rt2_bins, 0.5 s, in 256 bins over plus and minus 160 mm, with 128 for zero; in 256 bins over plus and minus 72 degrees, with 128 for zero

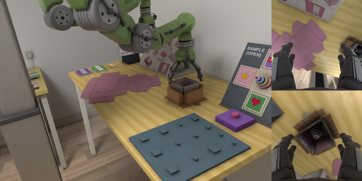R 581 -37 106, 0 0 -100, -86 52 0, 126, tips 19 -72 146, 18 72 147, -18 72 147, -18 -72 146. L 575 273 249, 0 0 -100, 31 -95 0, 126, tips 18 74 147, 18 -74 147, -18 -74 147, -18 74 147. Base. Camera -49 -779 476, 40 83 -39, 87 -48 -10

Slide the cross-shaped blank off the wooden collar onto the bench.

0 128 128 120 129 128 99 0 128 128 128 128 128 128 128 128 128 128 128 128 128 128 128 128 128 128 0 128 128 128 128 128 128 128 128 128 128 128 128 128 128 128
